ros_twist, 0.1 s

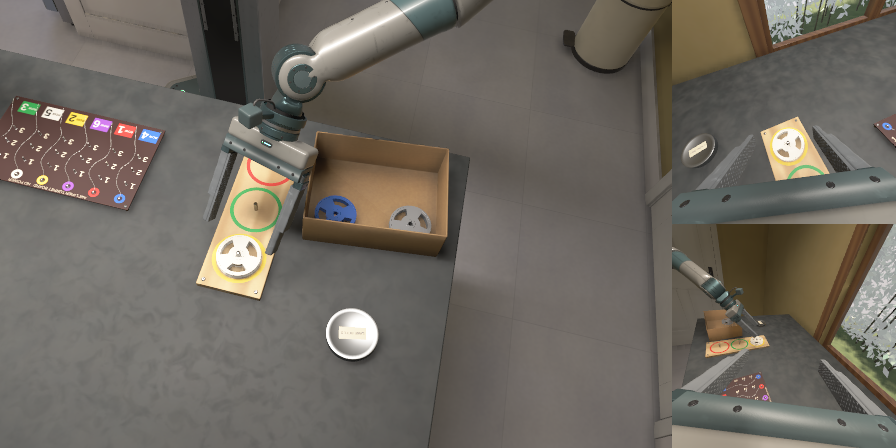R 609 -5 1164, 33 84 -43, 94 -35 3, 128. L 599 423 958, 66 -7 -75, -12 -99 0, 104. Camera 947 667 1758, -46 -12 -88, -38 92 7

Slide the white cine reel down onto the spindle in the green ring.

right_twist: {linear: {x: 0.000, y: 0.000, z: 0.000}, angular: {x: 0.00, y: 0.00, z: 0.00}}
right_gripper: {position: 0.128}
left_twist: {linear: {x: 0.005, y: -0.004, z: -0.025}, angular: {x: 0.00, y: 0.00, z: 0.00}}
left_gripper: {position: 0.104}
